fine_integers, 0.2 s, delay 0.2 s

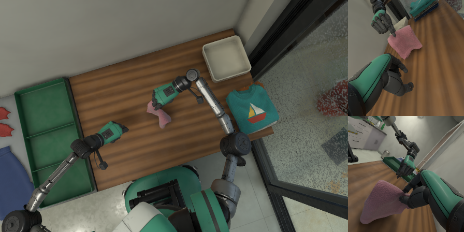R 521 -153 144, -12 48 -87, -19 85 49, 2, tips 15 32 125, 16 53 126, 7 45 63, -10 43 56, -22 42 51. L 467 37 90, 5 -16 -99, -35 92 -16, 18, tips 15 -24 124, 15 -70 125, 7 -43 74, -10 -41 66, -22 -39 60. Base. Camera 301 -155 1164, 16 -5 -99, -32 -95 0
52062,-15345,14413,3266,-29555,-7712,203,1526,3177,12526,1637,5277,12587,656,4483,6301,-983,4286,5570,-2183,4178,5113,46747,3717,9008,-5561,30603,-2543,1783,1531,-2380,12406,1514,-6988,12507,663,-4339,7356,-981,-4055,6605,-2160,-3942,5981,0,0,0

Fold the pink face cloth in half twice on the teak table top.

51899,-14949,14583,3120,-29504,-7884,0,1572,4663,12106,1836,4065,12180,658,4491,6302,-992,4306,5533,-2116,4095,5208,46740,3717,9009,-5560,30602,-2541,1723,1546,-2471,12420,1525,-6884,12513,658,-4356,7329,-981,-4060,6553,-2142,-3943,5985,1,20,4
